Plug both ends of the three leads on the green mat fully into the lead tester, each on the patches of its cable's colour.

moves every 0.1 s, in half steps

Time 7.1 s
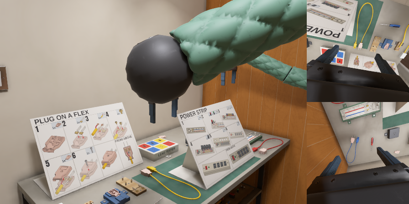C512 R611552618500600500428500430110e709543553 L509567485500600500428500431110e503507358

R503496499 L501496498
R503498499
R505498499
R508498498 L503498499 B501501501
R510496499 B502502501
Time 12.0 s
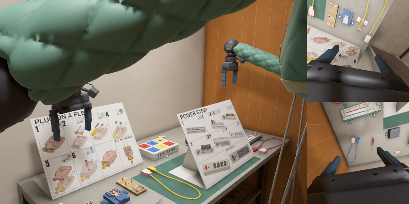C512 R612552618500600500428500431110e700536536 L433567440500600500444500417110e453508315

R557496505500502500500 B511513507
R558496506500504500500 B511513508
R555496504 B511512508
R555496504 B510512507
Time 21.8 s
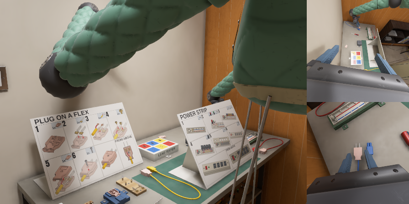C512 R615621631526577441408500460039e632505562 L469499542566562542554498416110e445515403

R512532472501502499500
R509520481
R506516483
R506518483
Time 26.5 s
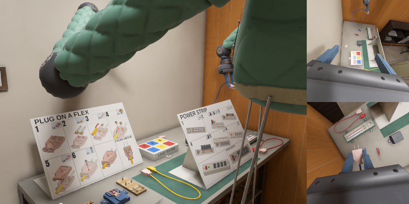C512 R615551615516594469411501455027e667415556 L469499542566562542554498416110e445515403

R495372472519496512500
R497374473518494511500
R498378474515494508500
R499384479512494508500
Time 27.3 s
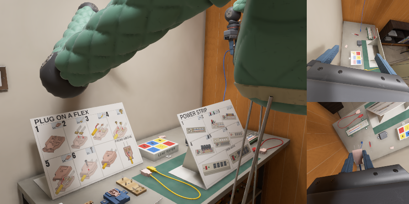C512 R613505608507599488414500449027e677381530 L469499542566562542554498416110e445514403

R454428488503496503500
R430436483506496503500
R410448477507496505500
R398456472508496506500
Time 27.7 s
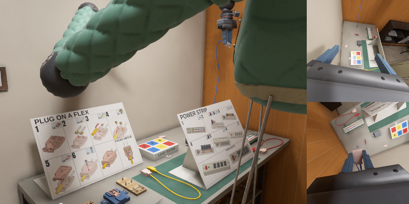C512 R600493605506600492416501446027e676376528 L469499542566562541554498416110e445514403

R395468469510498507500e466510534
R398480469510498507500e463512537
R406494469510498507500e464518541
R415506470511498509500e467522544
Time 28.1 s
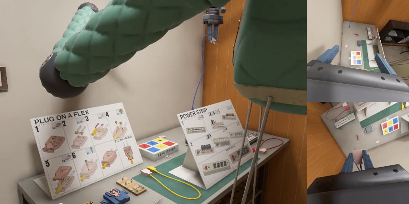C512 R578489599502600499417501445027e670376532 L469499542566562541554498416110e445515403

R430518472511498509500e470524541
R443530474511498509500e470526541
R460540477510498507500
R473550479508500506500
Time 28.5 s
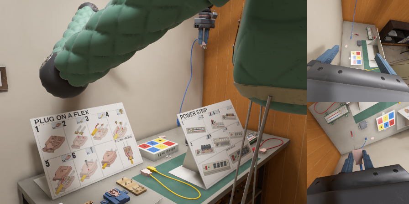C512 R565495595496600506418500443027e666378537 L469499542566562541554498416110e445514403

R485558484507500505500
R495566488
R489572483500496506500e480550546
R474576472498492510500
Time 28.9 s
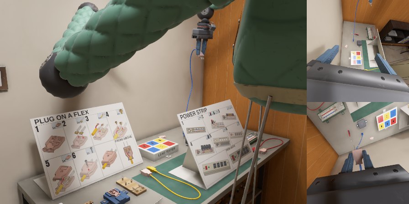C512 R562510592493599508418499443027e663383543 L469499542566562542554498416110e445514403

R454578453495482518500
R439576440493474528500
R429574429492466535500
R425570425491460538500
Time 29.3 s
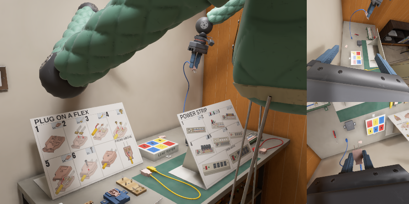C512 R552525583478598502428485432027e664400551 L469499542566562541554498416110e445514403

R422566425493458539500
R422566425496456539500
R424566426498452540500
R424570423500450541500
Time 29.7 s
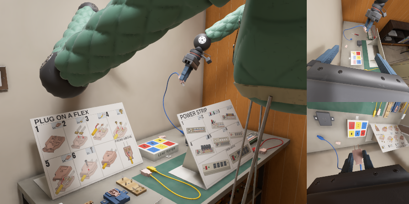C512 R533542566451586484465464413027e665424559 L469499542566562542554498416110e445514403

R425568428503450538500
R429572429506448536500
R431574431510446534500
R432576432513446534500
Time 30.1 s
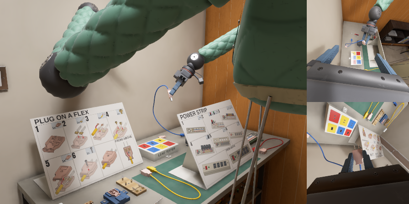C512 R518558552440572466509464407027e660452565 L469499542566562541554498416110e445514403

R436580434516446532500
R442586437519446529500
R448590444522450526500
R455598449525454524500
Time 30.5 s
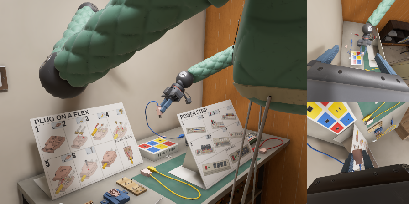C512 R505577539441564450551481416027e649481565 L469499542566562542554498416110e445514403

R466600460523462519500
R476602471519472515500
R485594481512482510500
R493574490507490505500
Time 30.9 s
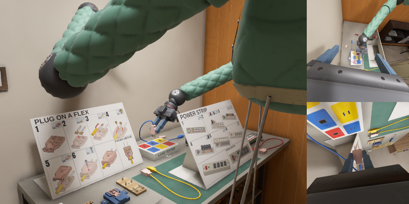C512 R499598533445564446569498428027e641502561 L469499542566562542554498416110e445514403

R499554496504496502500
R500536497
R501520499
R501514499e485514498
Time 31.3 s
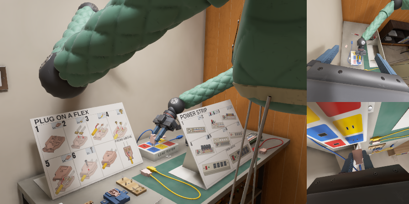C512 R499607532446564446571500429027e639509558 L469499542566562542554498416110e445514403

R501508499e485512498
R500502497
R502500496
hold
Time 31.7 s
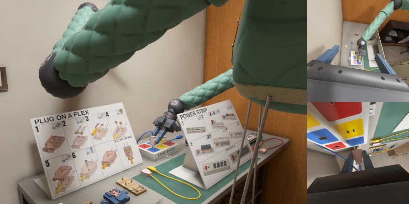C512 R499609532446564446570500429027e638509559 L469499542566562542554498416110e445514403

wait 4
R502494496
hold
hold
hold
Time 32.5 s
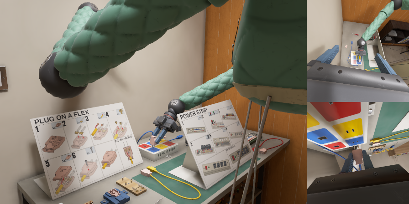C512 R499609532446564446570500429027e639509559 L469499542566562542554498416110e445514403

R501500499500502500500
R503506497
R503508497500502500500
R501508499
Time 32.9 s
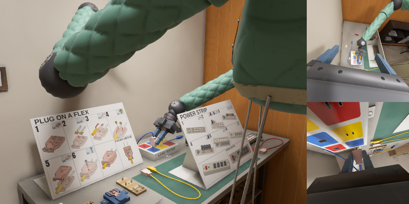C512 R499610532445564447569500428027e639510558 L469499542566562542554498416110e445514403

R500512497
R500516497
R502512496
hold
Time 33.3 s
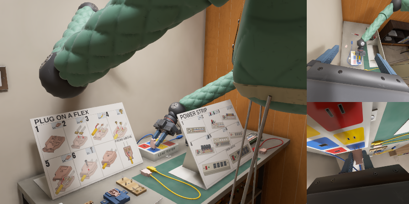C512 R499613532445564447569500428027e638512557 L469499542566562542554498416110e445514403

hold
R502512496
R502524496
R502530496
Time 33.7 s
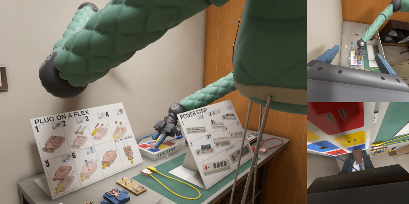C512 R499614532445563446570500428027e638513557 L469499542566562542554498416110e445514403

R502530496
R503530494
R502520496
R502512496
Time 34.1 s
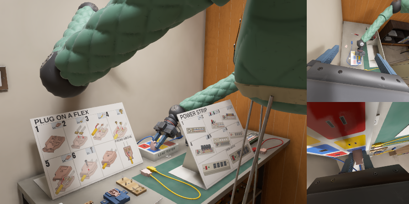C512 R499616532444563446569500428027e638515555 L469499542566562542554498416110e445514403

R502504496
R502498496
R502492496
hold
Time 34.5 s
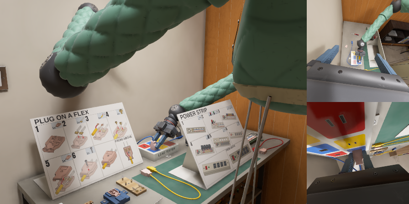C512 R499616532444564447569500428027e638514556 L469499543566562541554498416110e445514403

R502490496
hold
hold
R502490496500500500511
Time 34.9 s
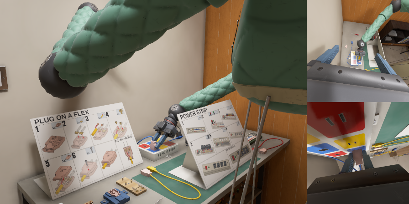C512 R499616532445564447569500428027e638514556 L469499542566562542554498416110e445514403

hold
R503492497
hold
hold
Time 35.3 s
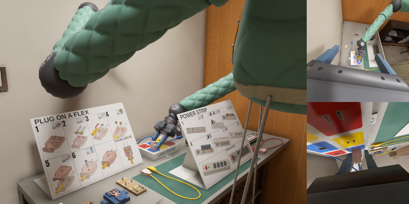C512 R499615532445564447569500428038e638513556 L469498542566562542554498416110e445514403

hold
R501494499
R507478505
R517458512
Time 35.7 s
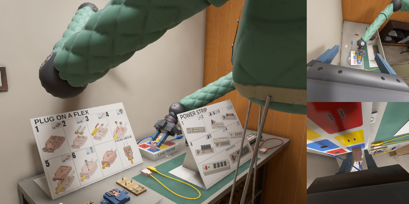C512 R500612533445564447569500428038e639512557 L469499542566562541554498416110e445514403

R527434521e518454519
R534418525501498499500e522438523
R533428527506496492500
R530456521513490482500
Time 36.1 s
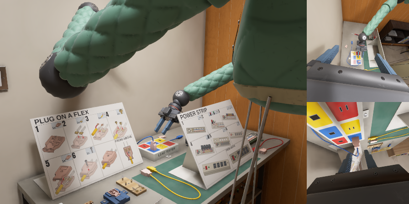C512 R506599538447567448570500429038e645498562 L469499542566562542554498416110e445514403

R528486518522484468500
R526506517533480456500
R526522514542482448500
R525530512546484447500
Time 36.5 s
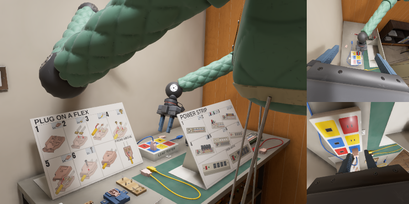C512 R512601543480591463578492438038e638493565 L469499542566562541554498416110e445514403

R522534512547492448500
R519534515551498450500
R519532526556502454500
R521526540558504457500
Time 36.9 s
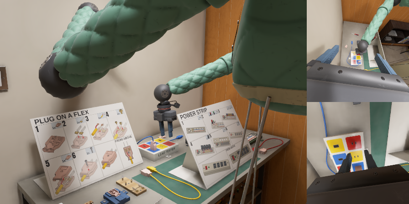C512 R516608548513599499575489435038e626501566 L469499542566562541554498416110e445515403

R526522566558504457500
R529516587557504458500
R534510607555502460500e435526495
R538506620554502461500e438520495
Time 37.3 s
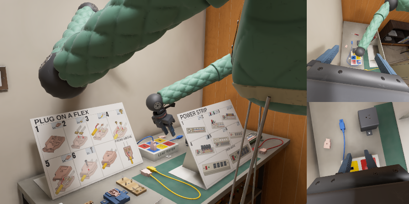C512 R522611565538587532571494430038e613508565 L469499542566562542554498416110e445514403

R538502612545500466500e449516495
R536504598535500473500
R526504569525498483500
R521506546516498488500
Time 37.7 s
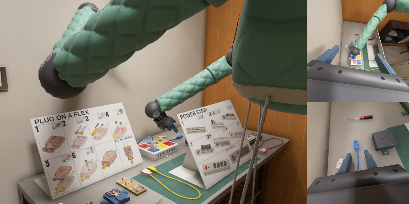C512 R528613587553566553571500429038e608509564 L469499542566562541554498416110e445514403

R516506526
R511506515504500496500
R505504506
R503502500
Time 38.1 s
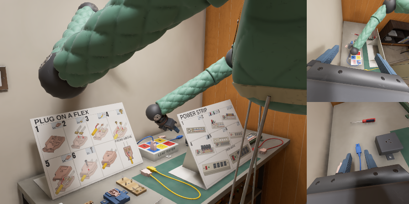C512 R530614590555563555571500429038e607510564 L469499542566562542554498416110e445514403

R501498499
hold
hold
R508508506500500500489
R517522512501500499500
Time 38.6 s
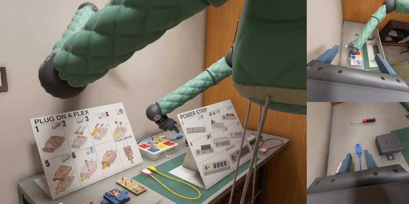C512 R531615591555563555571500429038e607510564 L469499542566562542554498416110e445514403

R523532519
R526536522503500500500
R526534522503500500500
R521528516
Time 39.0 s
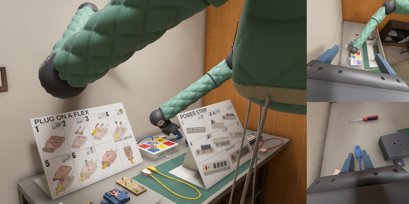C512 R536623596556562555570500429027e607513563 L469499542566562541554498416110e445514403

R514516512
R510508507
R507502502
hold
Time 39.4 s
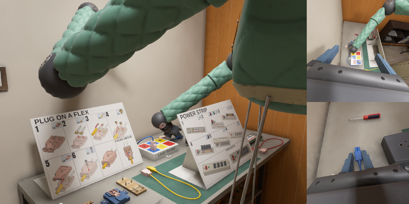C512 R538627598556562556571500429027e608513562 L469499542566562542554498416110e445514403

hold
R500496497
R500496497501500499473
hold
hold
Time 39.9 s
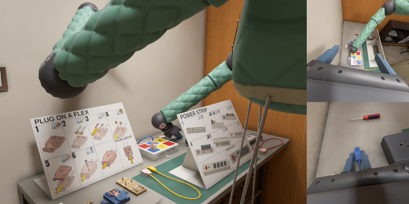C512 R538627598556561556571500429020e607514562 L469499542566562542554498416110e445514403

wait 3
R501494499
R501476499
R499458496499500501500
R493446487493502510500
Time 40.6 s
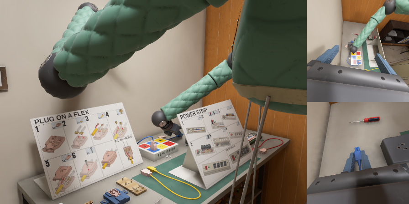C512 R538623598556562556571500429020e609511563 L469499542566562541554498416110e445514403

R484444477485504519500
R472452464473506530500e525464515
R458464446463508542500
R449476439456510549500
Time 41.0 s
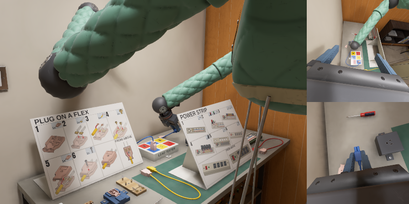C512 R532614591543581541568502426020e617503566 L469499542566562542554498416110e445514403

R444480440453508549500
R440480441451504548500
R434478441449498548500
R430474439447492546500
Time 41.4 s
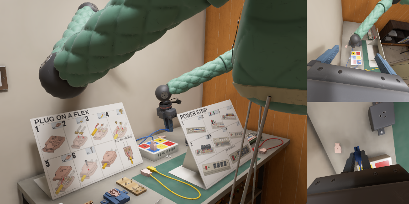C512 R521610580517598513565499424020e626497567 L469499542566562542554498416110e445514403

R430470439450488546500
R435470432453490549500
R439468425453494552500
R446474424456500552500
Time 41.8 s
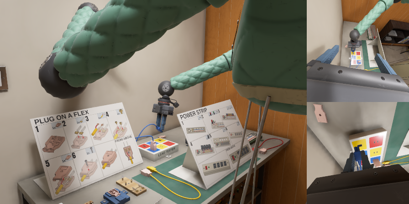C512 R506604565480594474572496430020e631496566 L469499542566562541554498416110e445514403

R455482430460504548500
R467502446470506538500e503540483
R477518464481504526500
R488526481
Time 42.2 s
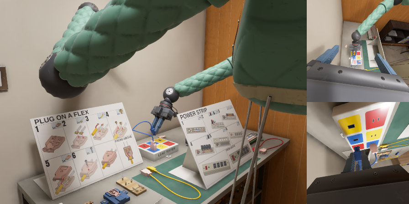C512 R499604554455578456570500429020e635501563 L469499542566562542554498416110e445514403

R496526490
R501518499
R503512497500500500500
R502506496
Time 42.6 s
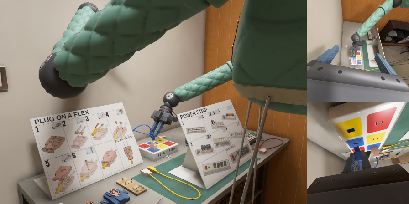C512 R498609554454576455570500429020e634505562 L469499542566562541554498416110e445514403

R502502496
hold
R501498499
hold
hold
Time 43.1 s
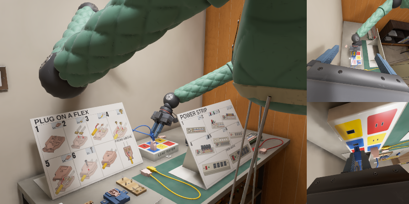C512 R498610553454576455570500429020e633506562 L469499542566562542554498416110e445514403

R500498497494500508500
R500500497485502516500
R500502497479502522500
R497502497478500523500
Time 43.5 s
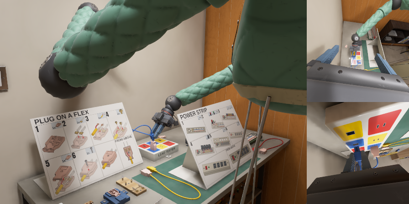C512 R498610554447568449570500428020e635510559 L469499542566562542554498416110e445514403

R497502497482500519500
R499500499488502514500
R500496497494502508500
R502496496
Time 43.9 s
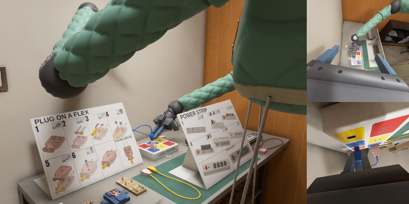C512 R497611554441557443569500428020e637516555 L469499542566562542554498416110e445514403

hold
hold
R501500499499498501500
R501504499496498504500
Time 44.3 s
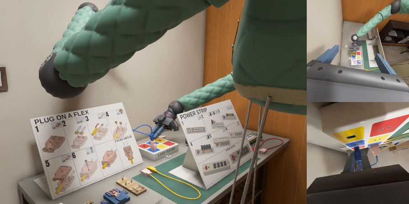C512 R497611553440556443569501428020e637517555 L469499542566562542554498416110e445514403

R503506497
R503508497
R500510497e477516496
R500514497
